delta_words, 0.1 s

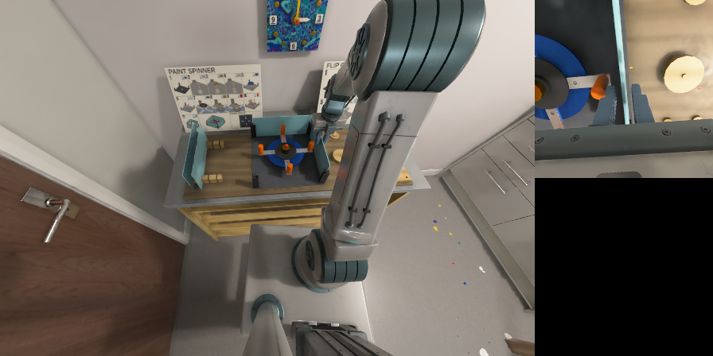R 217 540 502, 0 100 1, 100 0 7, 19. Base. Camera 660, 0 86 51, 100 0 0

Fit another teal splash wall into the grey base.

R left 4 up 30 near 1 tipnear 1 B500500500
